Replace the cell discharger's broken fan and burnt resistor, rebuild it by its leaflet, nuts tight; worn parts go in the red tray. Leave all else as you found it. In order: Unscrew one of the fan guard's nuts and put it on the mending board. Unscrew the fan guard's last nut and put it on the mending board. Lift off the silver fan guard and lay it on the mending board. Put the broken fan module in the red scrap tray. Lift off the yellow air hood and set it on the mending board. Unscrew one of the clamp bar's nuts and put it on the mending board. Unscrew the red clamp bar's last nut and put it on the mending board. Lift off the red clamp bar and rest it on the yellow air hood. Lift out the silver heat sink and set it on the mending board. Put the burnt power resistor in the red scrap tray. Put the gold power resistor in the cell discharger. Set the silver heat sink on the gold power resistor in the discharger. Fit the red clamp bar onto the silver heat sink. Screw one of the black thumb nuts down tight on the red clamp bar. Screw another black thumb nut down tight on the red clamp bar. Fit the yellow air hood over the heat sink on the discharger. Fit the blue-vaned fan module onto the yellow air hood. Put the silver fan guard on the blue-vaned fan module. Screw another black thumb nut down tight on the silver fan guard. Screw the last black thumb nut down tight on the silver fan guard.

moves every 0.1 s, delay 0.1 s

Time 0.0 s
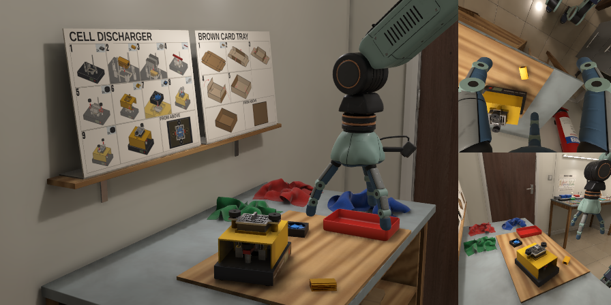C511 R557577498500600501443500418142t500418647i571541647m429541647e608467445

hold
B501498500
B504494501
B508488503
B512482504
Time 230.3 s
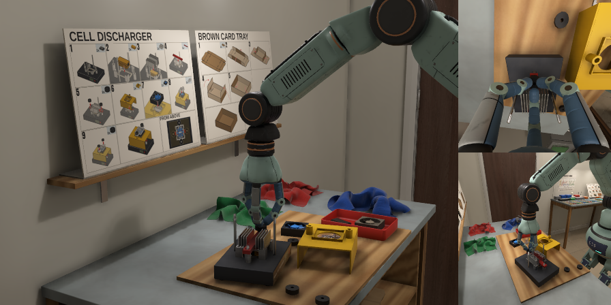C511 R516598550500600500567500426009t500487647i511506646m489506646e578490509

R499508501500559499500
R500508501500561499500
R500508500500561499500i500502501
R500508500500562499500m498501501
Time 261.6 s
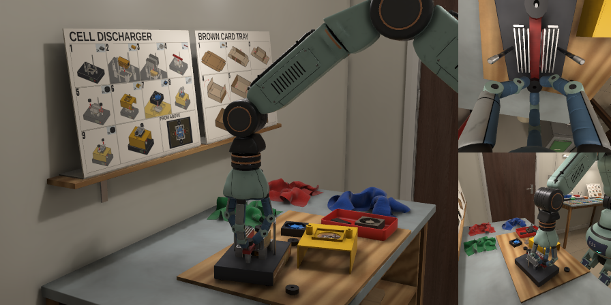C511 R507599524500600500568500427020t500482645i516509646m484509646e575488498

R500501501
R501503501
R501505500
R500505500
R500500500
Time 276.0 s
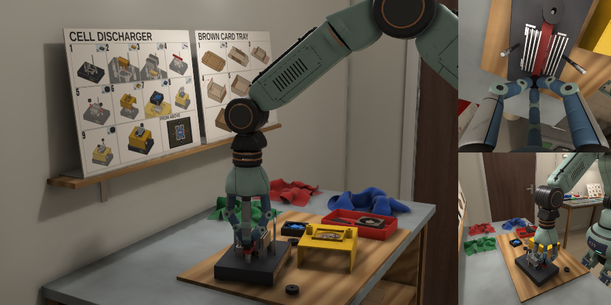C511 R508598524500600500582500443010t500487647i511506646m488506646e575488498

R500507501500505500500t500506497i494497497m506497497
R500507501500525500500t500500501i500500501m500501501
R499506500500548499500t500499501
R500505499500559499500i503502503m497502503
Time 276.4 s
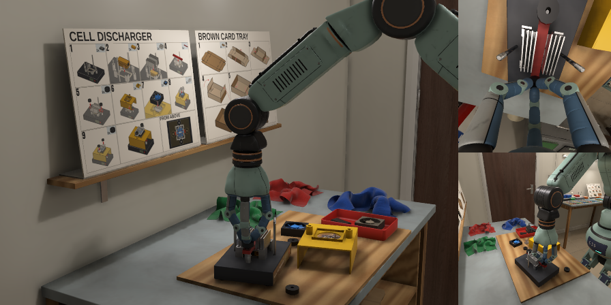C511 R507598524500600500566500425005t500489646i509505645m492505644e575488498

R500505500500562499500m496502503
R500506500500560499500t500498501i503503503m495502503
R500506500500561499500t500498501i503504503m494502503
R500506499500562500500t500497501i504505504m493502504
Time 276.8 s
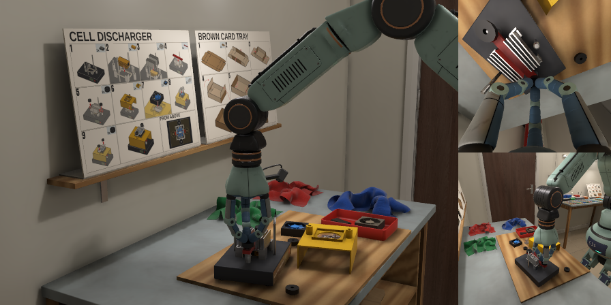C511 R507598524500600500495500400005t500488646i510504645m492506645e575488498

R500506500500562500500
R499506500500562499500i505506504m492503504
R499506500500562499500i505507504m491504504
R499506500500562499500i506507504
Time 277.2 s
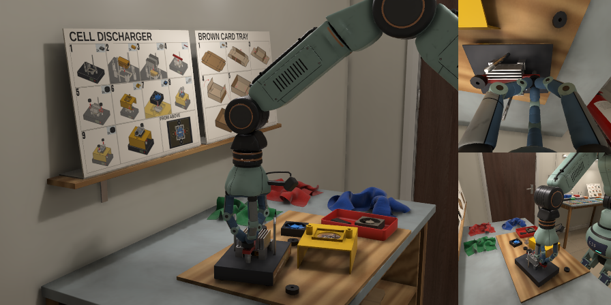C511 R508598524500600500413500451006t500486647i509503646m492505645e575488498

R499506500500562499500i506508504m490504504
R499506500500562499500i507509504m490505504
R499506500500562500500m489505504
R499506501500561500500i508510505m489505505
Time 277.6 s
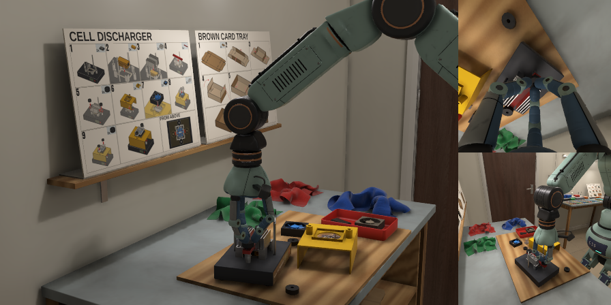C511 R508598524500600500408500538007t500486647i509504645m491505645e575488498

R499506501500561499500t500501500i508510505m489505505
R500506501500561499500i509510505m489505505
R500506501500561499500i509510505m488505505
R500507501500561499500i510510505
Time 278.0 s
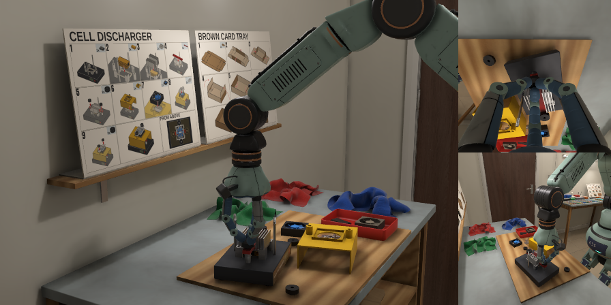C511 R507598524500600500471500596007t500487647i509505646m490506646e575488498

R500507501500562499500m488505505
R501507501500561499500i511510505m488505505
R501507501500561499500
R501507501500562499500i512509505
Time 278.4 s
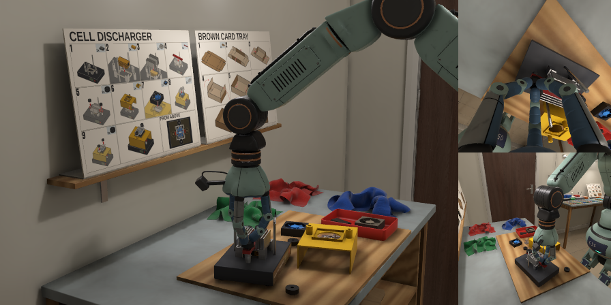C511 R507598524500600500558500581008t500487647i509507646m490507646e575488498

R502507501500560499500m487504505
R502507500500562499500i513508505
R502506500500558499500
R501502500500537499500i513507505
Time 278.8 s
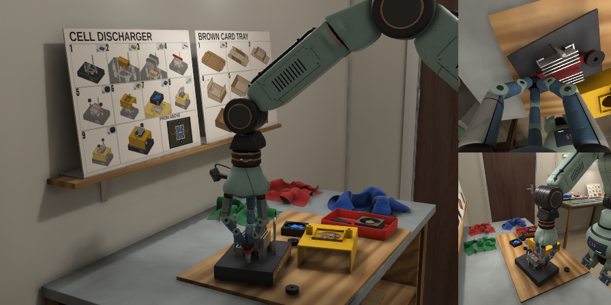C511 R507598524499600500600501507009t500487647i510508646m490507646e575488498

R501498500500510499500m487504505
R500497499500478500500i503501501
R500498500500454501500i500499500m503499499
R501500500500444500500i496496499m510497497
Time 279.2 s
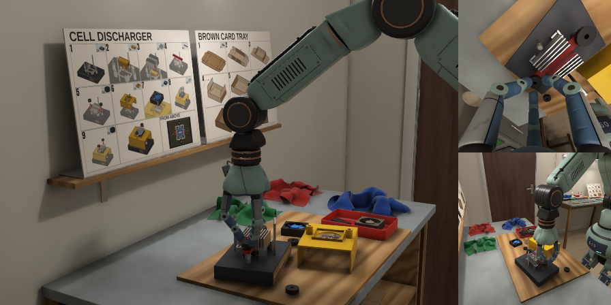C511 R507597524500600500599500510024t500487647i519512650m477510651e576487498

R500500500500440500500i494495497m510496496
R499500500499440500500i494496497
R500500500499440500500
R501500500499441501500m502500499
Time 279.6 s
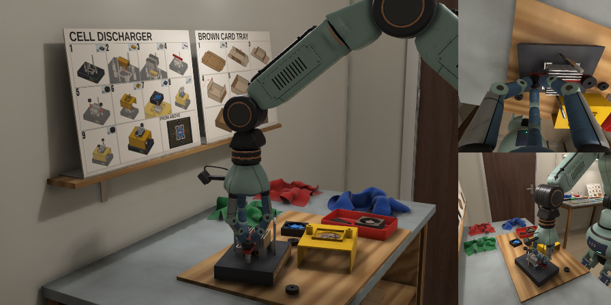C511 R507597524500600500555500584012t500487647i513507647m488507647e575488498

R500500500500440501500
R500500500500440500500m501500500
R500500500500440500500
R500500500499441500500
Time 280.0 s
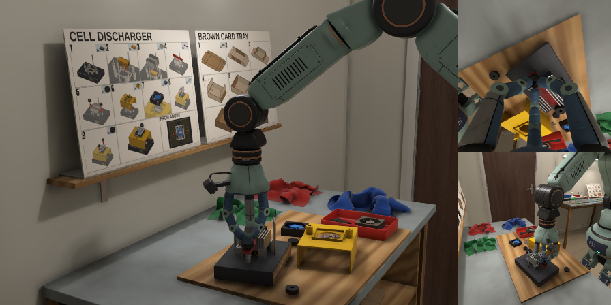C511 R508597524500600500469500595011t500487647i512507647m489507647e576487497

R500500500499441500500
R500501500500440501500
R500501500500440501500
R500500500500441500500
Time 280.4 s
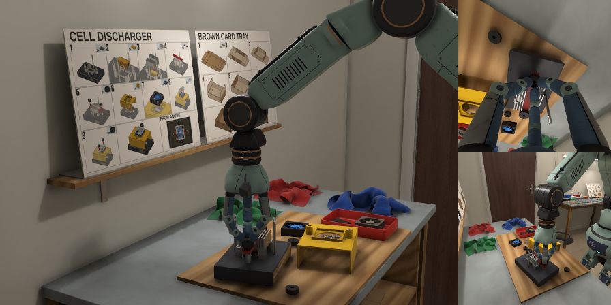C511 R508597524499600500406500535011t500487647i512507647m489507647e576487497

R500500500500440500500
R500500500500441500500
R500500500500441500500
R500500500500439500500
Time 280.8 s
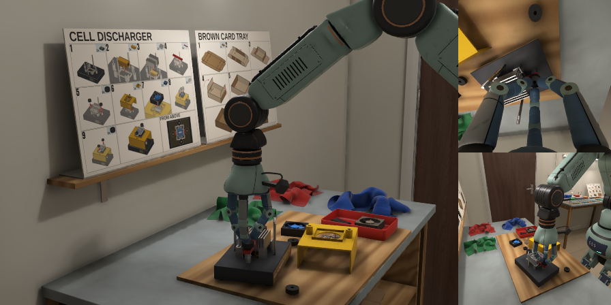C511 R508597524500600500414500449011t500487647i512507647m489507647e576487497

R500500500500441500500
R500500500500440500500
R500500500499439500500
R500500500499441500500
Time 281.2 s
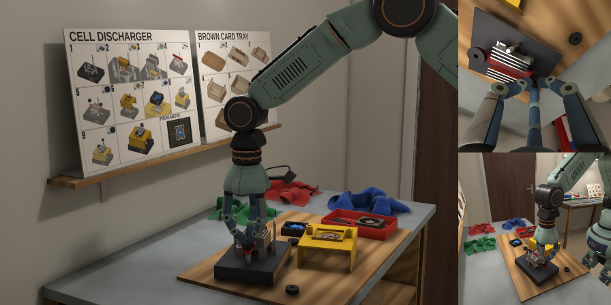C511 R508597524500600500476500403011t500487647i512507647m489507647e576487497

R500500500500441501500
R500500500500440501500
R500501500500443500500
R500505500500465500500
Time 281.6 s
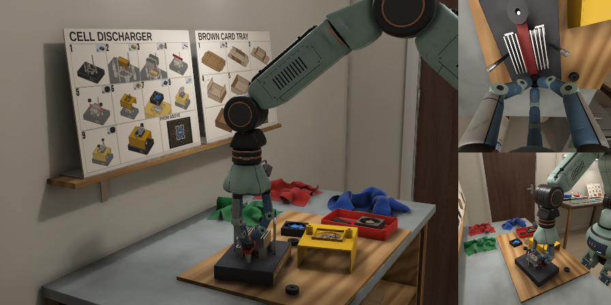C511 R508597524500600500568500427011t500487647i512507647m489507647e575487498

R500509500
R500507500
Ri499499500
hold
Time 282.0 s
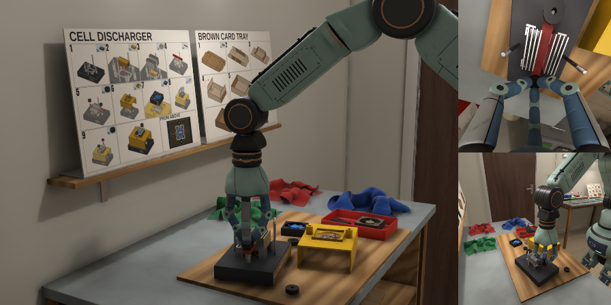C511 R508598524500600500582500443010t500487647i512506646m489506646e575488498

Ri499500501
R500507501500504500500
R500507501500525500500m499501501
R499507500500548499500i499500501
R499507500500559499500
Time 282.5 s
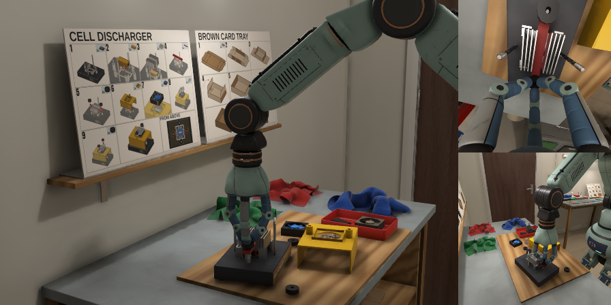C511 R508598524500600500566500425010t500487647i511505646m489507646e575488498

R499507500501561500500
R499507500501562500500i499502501
R499507500500561499500
R499507501500561499500
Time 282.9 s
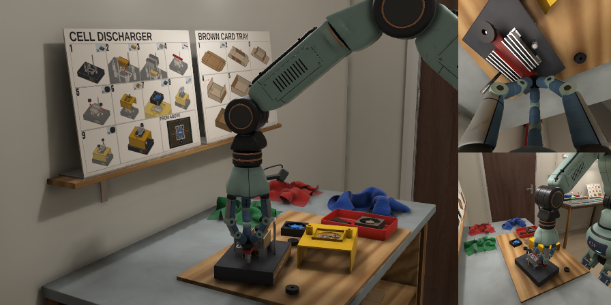C511 R508598524500600500483500401009t500487647i511505646m489506646e575488498

R499507501500561500500
R500507500500560500500i499503502m498501502
R500507501500561499500i499504502
R500507501500561499500m498502502
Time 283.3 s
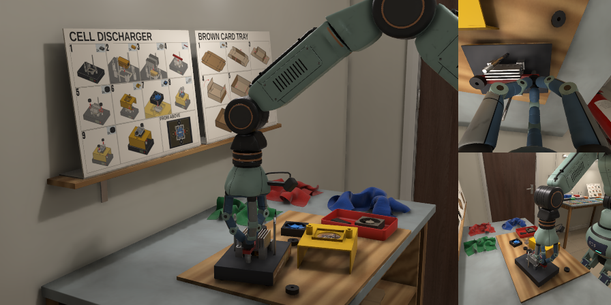C511 R508598524499600500418499443009t500487647i511504646m489506646e575488498

R500507501501561499500i499505502
R500507501500562499500m497502502
R500507501500561499500i499506502m497502502
R500507501500562499500
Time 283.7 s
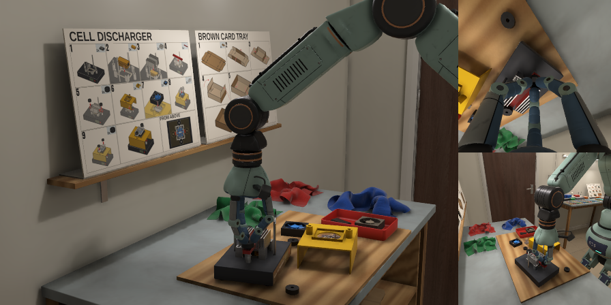C511 R507598524499600500408499539009t500487647i511504647m489505646e575488498

R500507501500561499500m498503502
R500507501500562499500i500507502m498503502
R500507500500562499500i501508501
R501507500500562499500
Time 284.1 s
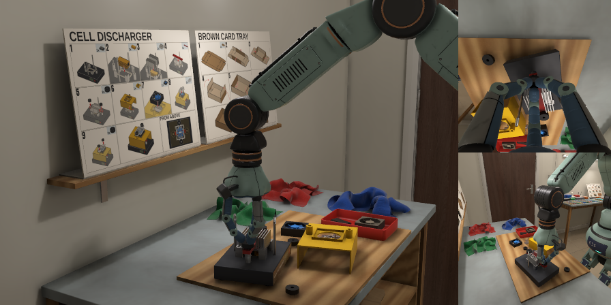C511 R507598524499600500461499592008t500487647i510504647m489506647e575488498

R501507500499562499500m498503502
R500507500499561500500i502506502
R500507500500562500500i502505502
R500507500500560499500i503505502
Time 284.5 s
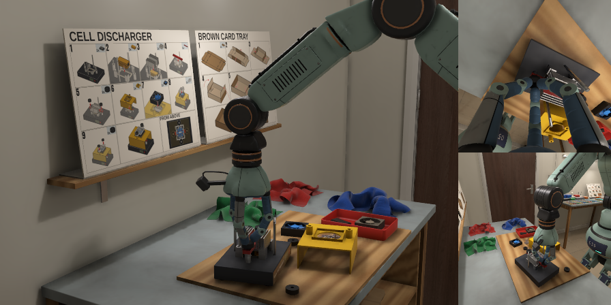C511 R507598524500600500549500587009t500487647i510508646m490507646e575488498

R500507500500561499500i503504502m496502502
R500507501500561499500
R500506500500557500500i504503502m496501502
R500502500500536500500
